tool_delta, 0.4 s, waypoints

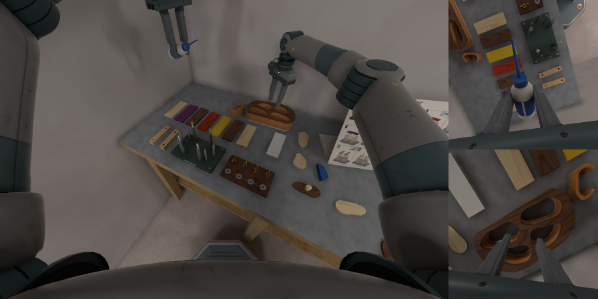R 262 460 679, 0 100 -1, -42 1 91, 52. L -156 206 598, 0 100 -1, -62 0 -78, 37. Base. Head 0 52. Camera 580, 0 79 62, 100 0 0

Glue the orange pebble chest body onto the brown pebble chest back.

R500505578499500500500 L500500496500500500490 B500500500
